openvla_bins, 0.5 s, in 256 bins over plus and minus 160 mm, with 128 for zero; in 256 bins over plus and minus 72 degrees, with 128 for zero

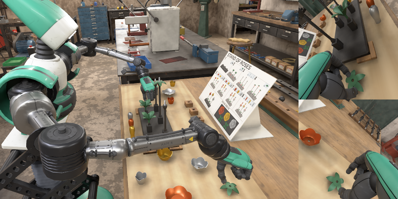R 249 235 707, 8 89 45, 97 -17 16, 21, tips 15 21 125, 15 72 125, 7 43 74, -10 40 66, -22 39 59. L -8 17 1267, 6 91 42, -46 -35 82, 14, tips 15 -23 125, 16 -61 125, 6 -44 71, -10 -40 63, -21 -39 58. Base. Camera 598, -4 -90 -44

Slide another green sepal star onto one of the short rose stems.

128 128 128 128 128 128 55 128 128 128 128 128 128 128 128 128 128 128 128 128 128 128 128 120 124 128 128 128 1 128 128 128 128 128 129 128 128 126 128 127 126 128 127 126 128 128 128
